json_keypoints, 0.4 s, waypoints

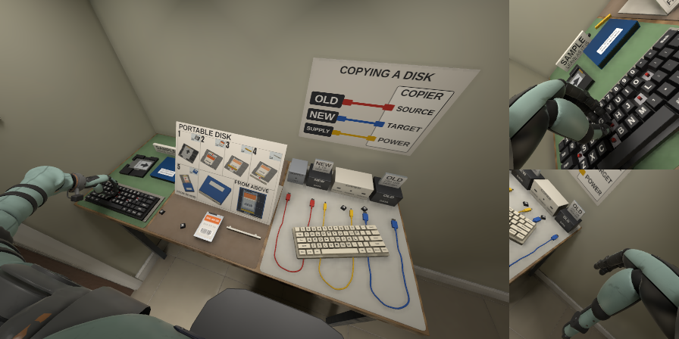R 299 -478 243, 0 0 -100, 100 0 0, 81, tips 13 -10 103, 18 89 104, 3 90 105. L 326 717 48, 0 0 -100, -100 2 0, 12, tips 13 -27 105, 20 -51 105, 6 -51 105. Base. Head 19 43. Camera 105 27 628, 64 23 -73, 32 -95 -2
{"right": {"points": [298.8, -477.9, 363.0, 248.4, -478.1, 243.0, 349.0, -478.0, 242.9], "thumb": [12.6, -10.3, 103.3], "index": [17.8, 89.0, 104.3], "middle": [3.4, 89.6, 105.3]}, "left": {"points": [326.1, 716.8, 167.8, 310.2, 717.1, 47.9, 341.8, 716.4, 47.8], "thumb": [12.9, -26.7, 104.9], "index": [19.9, -51.2, 105.0], "middle": [5.7, -50.5, 105.3]}, "base": [0.0, 0.0, 0.000], "head": [0.323, 0.754]}

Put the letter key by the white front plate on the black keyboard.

{"right": {"points": [298.8, -478.0, 363.0, 248.5, -478.0, 243.0, 349.1, -477.9, 243.0]}, "left": {"points": [326.6, 715.4, 158.8, 316.6, 715.5, 38.8, 336.6, 715.1, 38.8], "thumb": [13.1, -32.9, 103.4], "index": [19.5, -48.7, 104.2], "middle": [5.4, -47.8, 104.0]}, "base": [0.1, 0.0, 0.000]}
